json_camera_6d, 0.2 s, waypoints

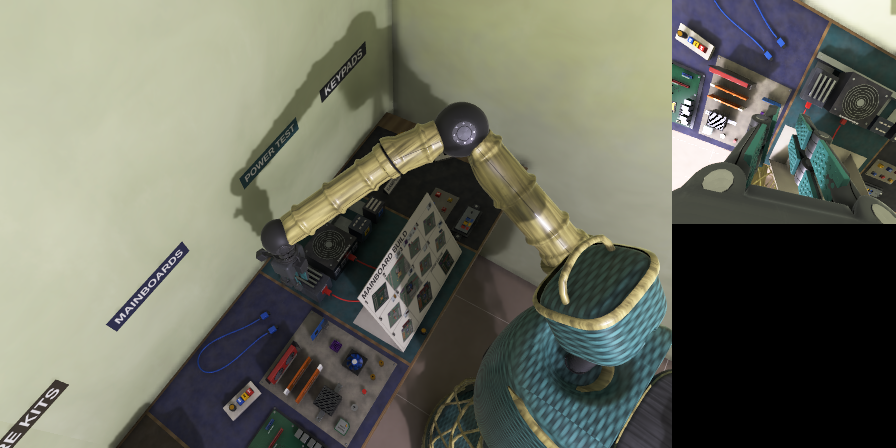R -111 153 1322, 11 53 84, 44 -79 43, 25. Base. Camera 1513, -11 -52 -85
{"arm": {"position": [-0.111, 0.153, 1.322], "rotation": [-0.889, -0.325, 0.323, 0.444, -0.785, 0.432], "gripper": 0.025}, "base": [0.000, 0.000, 0.000]}

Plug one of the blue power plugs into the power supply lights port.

{"arm": {"position": [-0.111, 0.152, 1.322], "rotation": [-0.889, -0.326, 0.323, 0.444, -0.786, 0.430], "gripper": 0.025}, "base": [0.029, 0.001, 0.102]}
